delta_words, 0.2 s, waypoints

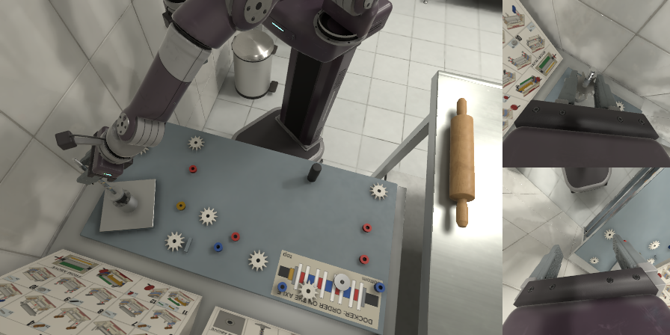R -156 566 616, 0 100 0, 61 0 -80, 94. L -356 583 265, -74 67 -7, -10 0 100, 33. Base. Camera 849, 1 91 42, 100 -1 0

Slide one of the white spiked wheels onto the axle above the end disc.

R near 1 L down 94 tipaway 0 close 2 B500501500
